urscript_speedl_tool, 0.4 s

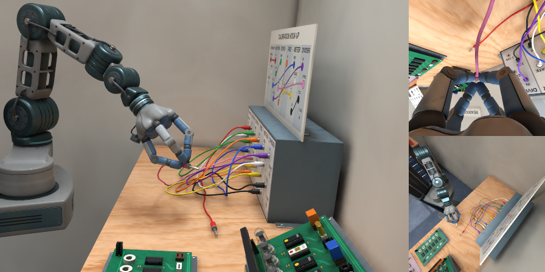R -35 280 918, 66 66 -36, 75 -63 21, 8, tips 0 -19 156, 18 0 155, 0 9 152, -10 0 152. Base. Camera 447, 1 23 97, 100 -6 0

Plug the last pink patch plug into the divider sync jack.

speedl(in_tool([0.036, 0.125, 0.041, -0.41, 0.64, -0.46]), a=5)
rq_move(255)
set_thumb([0.000, 0.008, -0.004])
set_index([-0.009, 0.000, -0.008])
set_middle([0.000, -0.011, -0.008])
set_ring([0.009, 0.000, -0.008])
set_base([0.000, 0.000, 0.000])
